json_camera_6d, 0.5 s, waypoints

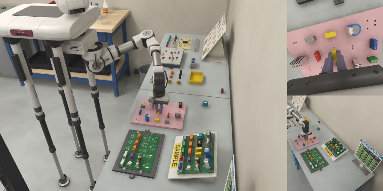R 89 92 1448, 3 81 58, -97 -12 22, 11. Base. Camera 952, -4 -81 -58
{"arm": {"position": [0.089, 0.092, 1.448], "rotation": [-0.247, 0.572, -0.783, -0.969, -0.117, 0.220], "gripper": 0.011}, "base": [0.000, 0.000, 0.000]}

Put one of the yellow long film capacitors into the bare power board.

{"arm": {"position": [0.056, 0.106, 1.347], "rotation": [-0.668, 0.453, -0.590, -0.743, -0.368, 0.559], "gripper": 0.008}, "base": [0.000, 0.000, 0.000]}
